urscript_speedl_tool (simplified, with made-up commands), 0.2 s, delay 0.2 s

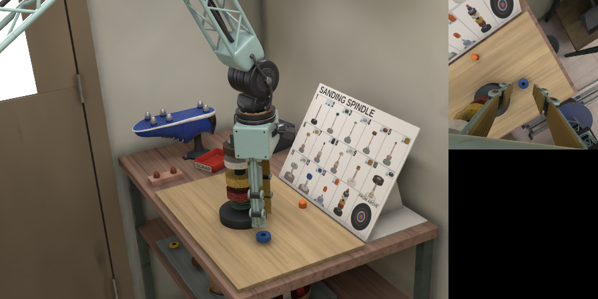R 33 763 1335, 0 100 0, -26 0 -96, 58. Camera 858, -3 41 91, 100 8 0

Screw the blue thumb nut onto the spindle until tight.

speedl(in_tool([0.000, 0.000, 0.111, -0.01, -0.02, 0.00]), a=5)
rq_move(183)
